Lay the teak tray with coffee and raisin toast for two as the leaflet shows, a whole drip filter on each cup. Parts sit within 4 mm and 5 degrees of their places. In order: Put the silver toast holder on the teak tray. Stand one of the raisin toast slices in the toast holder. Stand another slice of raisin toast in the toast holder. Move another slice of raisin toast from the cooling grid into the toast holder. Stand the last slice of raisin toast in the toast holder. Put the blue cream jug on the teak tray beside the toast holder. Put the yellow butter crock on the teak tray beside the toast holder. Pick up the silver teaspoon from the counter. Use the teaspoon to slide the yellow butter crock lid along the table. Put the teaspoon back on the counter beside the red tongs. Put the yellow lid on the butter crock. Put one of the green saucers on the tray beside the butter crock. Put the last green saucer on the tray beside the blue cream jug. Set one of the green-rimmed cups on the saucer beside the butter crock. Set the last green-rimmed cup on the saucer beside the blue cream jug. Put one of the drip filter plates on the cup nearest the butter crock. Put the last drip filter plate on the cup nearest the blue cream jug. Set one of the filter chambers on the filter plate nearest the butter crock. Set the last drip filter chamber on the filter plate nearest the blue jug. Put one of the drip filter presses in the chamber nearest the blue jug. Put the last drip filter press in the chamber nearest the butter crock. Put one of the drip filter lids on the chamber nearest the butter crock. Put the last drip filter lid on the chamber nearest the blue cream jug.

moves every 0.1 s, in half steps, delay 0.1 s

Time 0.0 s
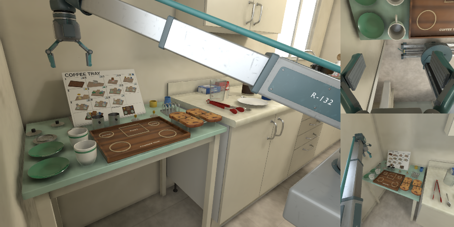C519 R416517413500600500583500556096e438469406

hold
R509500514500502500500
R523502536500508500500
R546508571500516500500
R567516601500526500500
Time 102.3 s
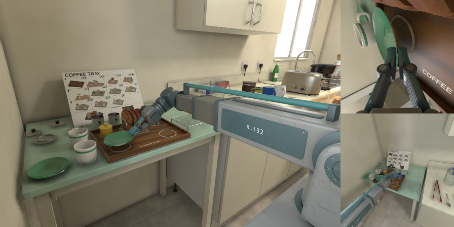C519 R460587433432556453546583531003e511552437

R500524500
hold
hold
R500500500
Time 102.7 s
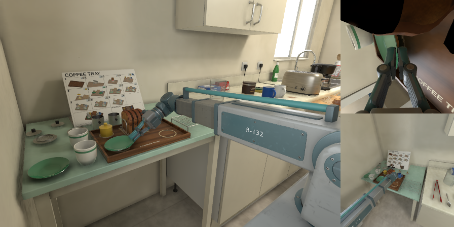C519 R460591433431556453546583531003e511557438

hold
hold
R500500500500500500510
R500500500500500500508
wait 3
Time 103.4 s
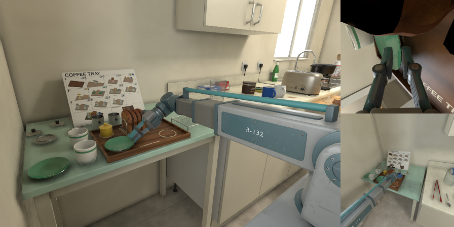C519 R460591433431556453546583531014e511557438

hold
R508494504
R519484512
R524470513506500498500
R515460505514498497500
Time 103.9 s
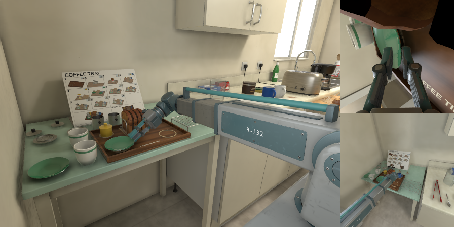C519 R461590433431556453546583531014e512556438

R497442486532496495500
R477418466552492490500
R464408445569486486500
R452416430578482486500
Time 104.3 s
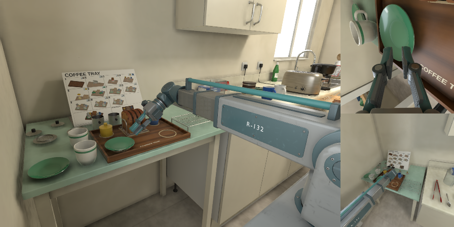C519 R462583433433563459548578541014e512544432

R445434422579478485500
R440452419579476485500
R439464417578472486500
R437476416578470486500
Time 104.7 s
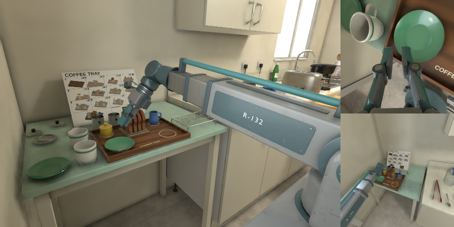C519 R453568419445583490546540579014e500525407

R437486416576468486500
R437494416576466486500
R439502417576464486500
R437508418573460485500
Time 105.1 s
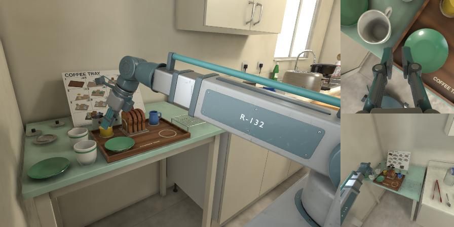C519 R442565405452585519530496595014e489521380

R437516416573458485500
R437522416571456484500
R436534414570456482500
R436544414568454483500
